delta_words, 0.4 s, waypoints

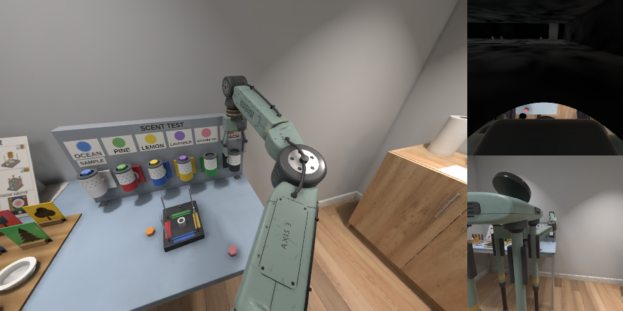R 4 312 582, 0 100 0, 95 0 30, 69. Base. Camera 499, 0 51 86, 100 0 0

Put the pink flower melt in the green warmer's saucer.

R up 7 near 6 tipaway 0 open 4 B500500500
